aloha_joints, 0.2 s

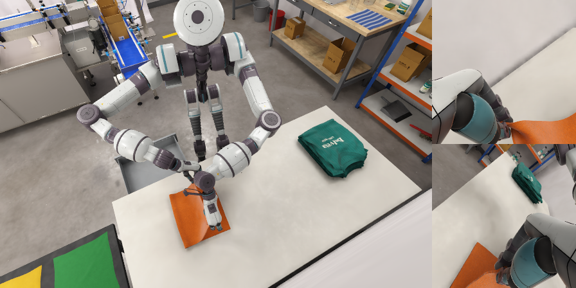R joints 98 65 -90 116 100 -46 -61, 614 -187 928, 29 3 -96, -13 99 -1, 0, tips 20 47 154, 30 62 155, 7 62 154. L joints 98 8 -86 74 31 -77 79, 885 -139 926, 13 2 -99, -98 -14 -13, 0, tips 19 -50 153, 30 -65 156, 6 -58 151. Torso joints 479. Base. Camera 1244 -156 2094, -58 10 -81, 23 97 -5
[1.707, 0.145, -1.497, 1.285, 0.546, -1.343, 1.387, 0.00, 0.019, -0.050, 0.153, 0.030, -0.065, 0.156, 0.006, -0.058, 0.151, 1.719, 1.127, -1.569, 2.022, 1.743, -0.798, -1.064, 0.00, 0.020, 0.047, 0.154, 0.030, 0.062, 0.155, 0.007, 0.062, 0.154, 0.479, 0.000, 0.000, 0.000]

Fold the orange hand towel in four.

[1.693, 0.167, -1.495, 1.295, 0.552, -1.335, 1.379, 0.00, 0.026, -0.087, 0.136, 0.028, -0.036, 0.142, 0.007, -0.052, 0.148, 1.726, 1.101, -1.605, 2.018, 1.723, -0.772, -1.040, 0.00, 0.026, 0.087, 0.135, 0.028, 0.037, 0.142, 0.007, 0.053, 0.149, 0.478, 0.000, 0.000, 0.000]
